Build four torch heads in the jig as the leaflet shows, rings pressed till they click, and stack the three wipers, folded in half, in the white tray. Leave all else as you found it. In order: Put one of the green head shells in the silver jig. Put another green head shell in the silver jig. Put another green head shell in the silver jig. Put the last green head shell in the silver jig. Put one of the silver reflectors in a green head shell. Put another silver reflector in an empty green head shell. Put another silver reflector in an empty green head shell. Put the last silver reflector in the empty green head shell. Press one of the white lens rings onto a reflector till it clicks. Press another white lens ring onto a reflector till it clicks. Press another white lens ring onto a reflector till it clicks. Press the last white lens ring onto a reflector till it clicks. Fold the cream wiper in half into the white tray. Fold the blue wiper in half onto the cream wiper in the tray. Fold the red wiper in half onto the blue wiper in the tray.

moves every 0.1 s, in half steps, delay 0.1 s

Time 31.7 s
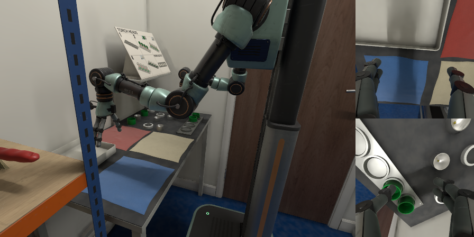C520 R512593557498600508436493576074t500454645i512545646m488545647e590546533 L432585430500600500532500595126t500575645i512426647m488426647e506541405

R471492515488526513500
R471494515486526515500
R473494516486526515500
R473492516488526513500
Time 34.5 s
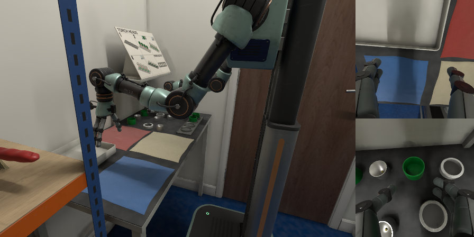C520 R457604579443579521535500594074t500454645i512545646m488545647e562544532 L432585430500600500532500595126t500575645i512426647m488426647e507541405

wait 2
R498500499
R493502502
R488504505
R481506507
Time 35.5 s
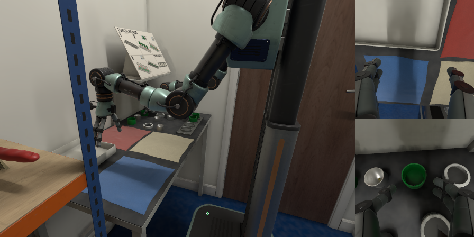C520 R451607581443579521535500594074t500454645i512545646m488545647e553540533 L432585430500600500532500595126t500575645i512426647m488426647e507541405

R480504507
R484502504
R489500503
R496498501
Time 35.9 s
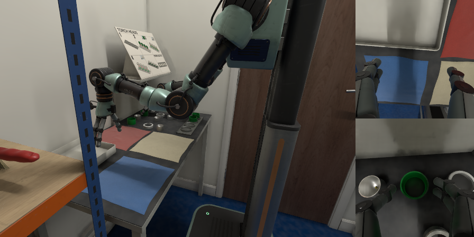C520 R446609583443579521535500594074t500454645i512545646m488545647e546536534 L432585430500600500532500595126t500575645i512426647m488426647e507541405

hold
R502498499
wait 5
R502496499
hold
hold
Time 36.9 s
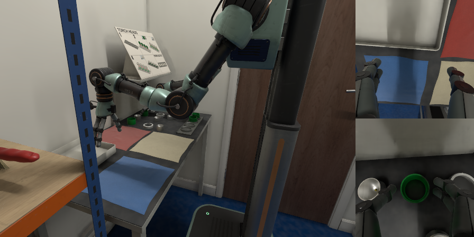C520 R445609583443579521535500593074t500454645i512545646m488545647e544535535 L432585430500600500532500595126t500575645i512426647m488426647e507541405

Rt500505500i500496500m500496500
Ri500495500m500495500
Rt500505500i500495500
Rt500505500i500495500m500495500
Rt500505500i500495500m500495500
Rt500505500i500495500m500495500
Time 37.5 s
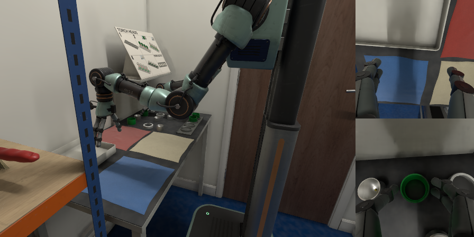C520 R445609583443579521535500593064t500459645i512540646m488540647e544535535 L432585430500600500532500595126t500575645i512426647m488426647e507541405

Rt500505500i500495500m500495500
Rt500505500i500495500m500495500
Rt500505500i500495500m500495500
Rt500505500i500495500m500494500
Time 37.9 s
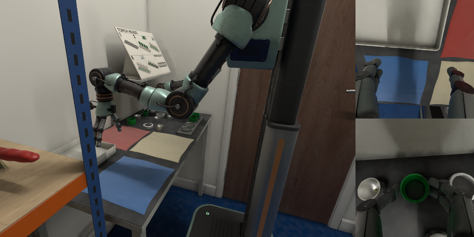C520 R445609583443579521535500593052t500465645i512535646m488534647e544535535 L432585430500600500532500595126t500575645i512426647m488426647e507541405

Rt500499500i500495500m500499500
Rt500504499i500497499m500496499
Rt500510498i500494499m500493498
Rt500516496i500492498m500490497
Rt500515497
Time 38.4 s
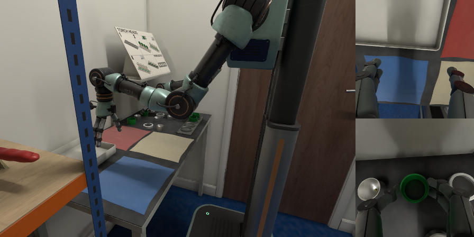C520 R445609583443579521535500593049t500466645i512532646m488532647e544535535 L432585430500600500532500595126t500575645i512426647m488426647e507541405

R502496499i500490498m500489498
R505494497
R507492496
R514488493
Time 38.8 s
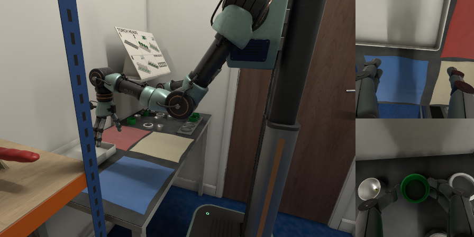C520 R445609583443579521535500593047t500468645i512532646m488532646e545536534 L432585430500600500532500595126t500575645i512426647m488426647e507541405

R523482492
R537480487
R546476481
R556472478499498502500
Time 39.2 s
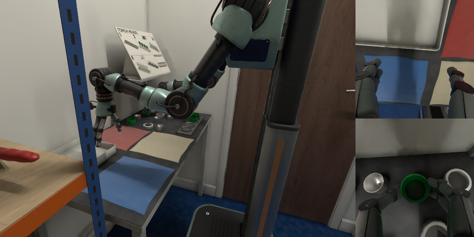C520 R450606581443579522536500593047t500468645i512532646m488532646e552540533 L432585430500600500532500595126t500575645i512426647m488426647e507541405

R563470473499494502500
R568470471500490500500
R571468467500488500500
R567470466500484500500
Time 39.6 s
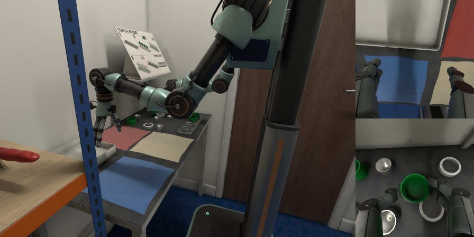C520 R463600576442579519532500595047t500468645i512532646m488532646e570546533 L432585430500600500532500595126t500575645i512426647m488426647e507541405

R563474467500478500500
R552482468500474500500
R548490469500472500500
R541496470500468500500
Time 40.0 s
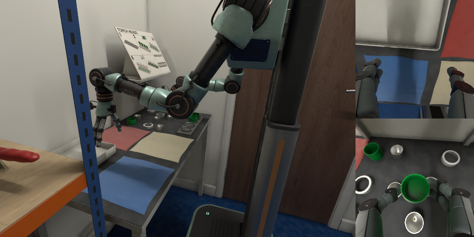C520 R476595569440579511517500598047t500468645i512532646m488532646e587545536 L432585430500600500532500595126t500575645i512426647m488426647e506541405

R536498473498468499500
R536498473498468499500
R537498471499466502500
R534498472499466502500
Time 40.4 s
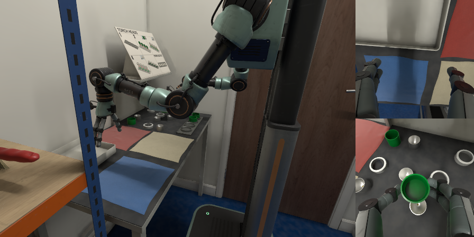C520 R485594562439579496494500600047t500468645i512532646m488532646e596542541 L432585430500600500532500595126t500575645i512426647m488426647e506541405

R536498473500468500500
R537498471500468500500
R535498470500466500500
R534498472498468499500
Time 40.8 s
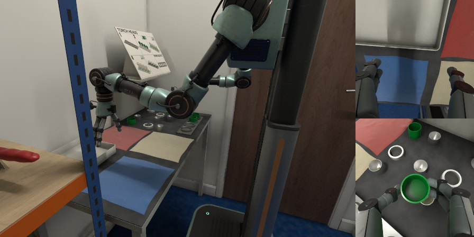C520 R492594556441579481469500595047t500468645i512532646m488532646e603538545 L432585430500600500532500595126t500575645i512426647m488426647e506541405

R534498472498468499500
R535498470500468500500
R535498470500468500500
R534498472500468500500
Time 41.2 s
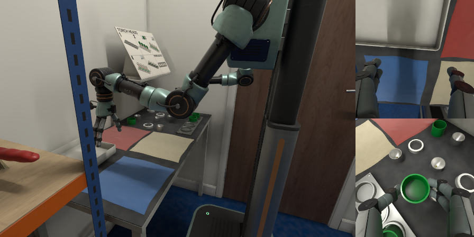C520 R500594550448579467447500585047t500468645i512532646m488532646e606535548 L432585430500600500532500595126t500575645i512426647m488426647e506541405

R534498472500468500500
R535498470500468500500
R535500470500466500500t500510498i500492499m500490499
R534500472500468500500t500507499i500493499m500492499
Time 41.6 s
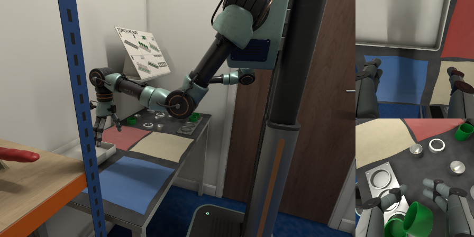C520 R508594543457579456428500570027t500479643i512523645m488523645e608533549 L432585430500600500532500595126t500575645i512426647m488426647e506541405

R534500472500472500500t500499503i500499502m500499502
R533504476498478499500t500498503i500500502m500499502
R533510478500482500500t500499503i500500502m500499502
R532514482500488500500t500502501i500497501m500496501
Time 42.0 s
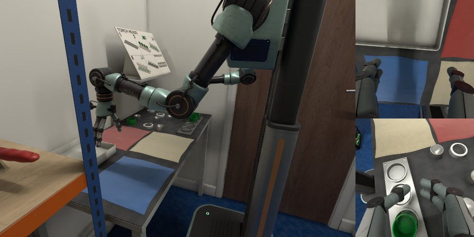C520 R515595538467579448415500553020t500482644i512520646m488519646e610533549 L432585430500600500532500595126t500575645i512426647m488426647e506541405

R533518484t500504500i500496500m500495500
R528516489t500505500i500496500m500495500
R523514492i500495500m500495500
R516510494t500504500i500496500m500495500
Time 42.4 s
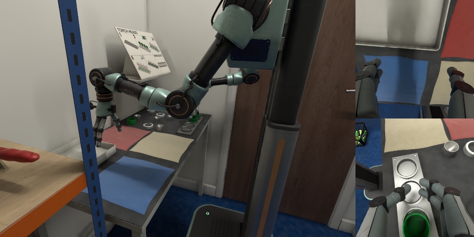C520 R522599534470579446413500548013t500485645i512516646m488514647e614532547 L432585430500600500532500595126t500575645i512426647m488426647e506541405

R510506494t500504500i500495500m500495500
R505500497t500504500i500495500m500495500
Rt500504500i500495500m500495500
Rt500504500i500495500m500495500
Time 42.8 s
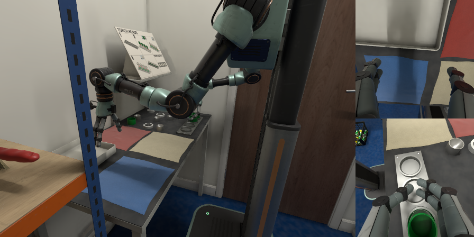C520 R524601534470579446413500548003t500490645i512511647m488509647e615532547 L432585430500600500532500595126t500575645i512426647m488426647e506541405

Rt500504500i500495500
Rt500495500i500503500m500506500
R500494500502500499500t500485500i500513500m500515500
R500488506505500497500t500477500i500522500m500522500
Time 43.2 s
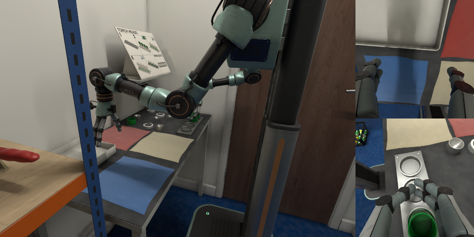C520 R524601534470579446413500548000t500493645i512507647m488505647e616531547 L432585430500600500532500595126t500575645i512426647m488426647e506541405

R500478515507500496500t500473500i500525500m500525500
R500472523510500494500t500478500i500523500m500524500
R499468533517498492500
R499466543520498489500
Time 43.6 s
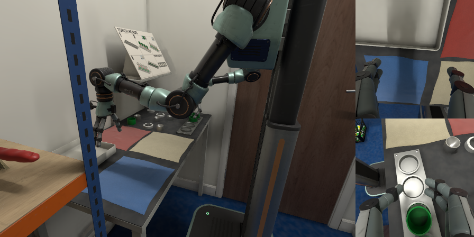C520 R524597537473582450413500549048t500466646i512531647m488531647e615529551 L432585430500600500532500595126t500575645i512426647m488426647e506541405

R498472553522500487500
R500482560524500488500
R501490565526498486500i500501500
R502494569526498486500
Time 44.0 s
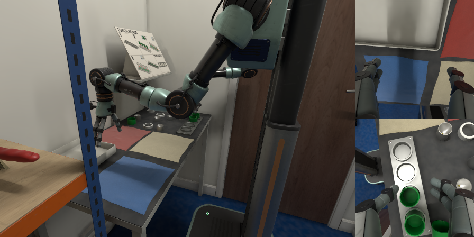C520 R523592549480591464412500548063t500459645i512539647m488540647e612524558 L432585430500600500532500595126t500575645i512426647m488426647e506541405

R502496571526498486500
R502498571526498486500
R500500568526498486500
R502502563525498486500
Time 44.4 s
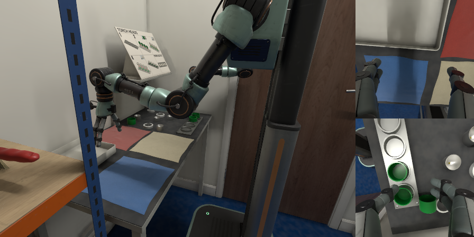C520 R524592565491598483411500546063t500459645i512540647m488540647e607525559 L432585430500600500532500595126t500575645i512426647m488426647e506541405

R501504556520498489500
R502510548517500492500
R501514533512500495500
R500514523
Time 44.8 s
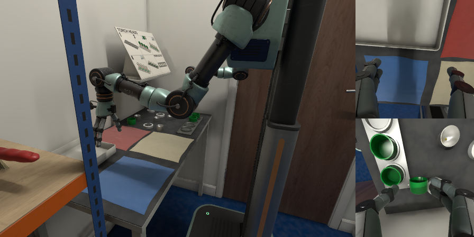C520 R524593579499600497411500546063t500459645i512540647m488540647e601529558 L432585430500600500532500595126t500575645i512426647m488426647e506541405

R501510513
R500506506
hold
hold
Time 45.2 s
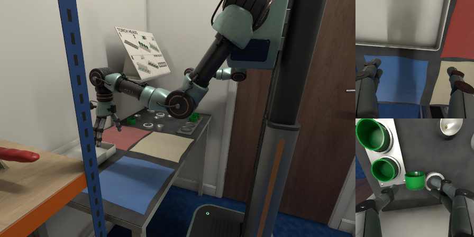C520 R524596582500600500411501546063t500459645i512540647m488540647e599530557 L432585430500600500532500595126t500575645i512426647m488426647e506541405

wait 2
R502500499
R502504499
R501508498
R501510498
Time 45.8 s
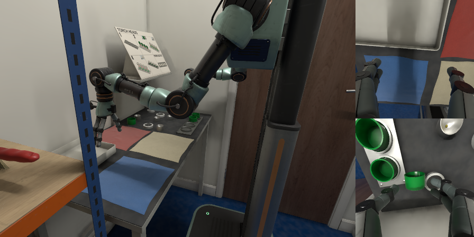C520 R524597583500600500411500546063t500459645i512540647m488540647e599531557 L432585430500600500532500595126t500575645i512426647m488426647e506541405

R501514498
R502516499
R501518498
R501520498
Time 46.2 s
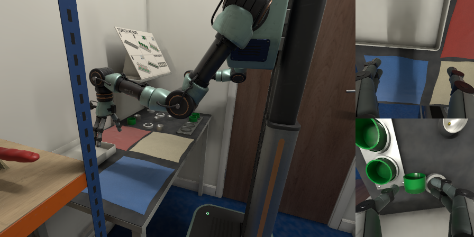C520 R524600583500600500411500546063t500459645i512540647m488540647e598532555 L432585430500600500532500595126t500575645i512426647m488426647e506541405

R500520500
R502518501
R501514498
R501512498
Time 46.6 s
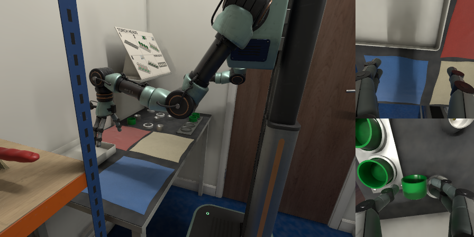C520 R523605583500600500411500546063t500459645i512540647m488540647e596534552 L432585430500600500532500595126t500575645i512426647m488426647e506541405

R502508499
R502504499
hold
R501498498
